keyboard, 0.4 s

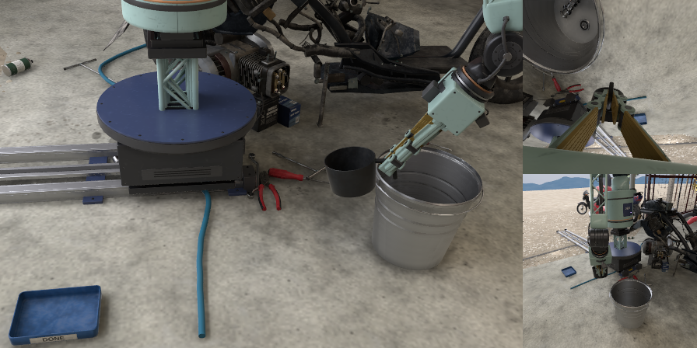R 335 639 1002, -47 88 12, -29 -2 -96, 9. Base. Camera 1013, 3 56 82, 100 -6 0

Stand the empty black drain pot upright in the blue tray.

> a98 f55 s40 i2 q6 j10 x9
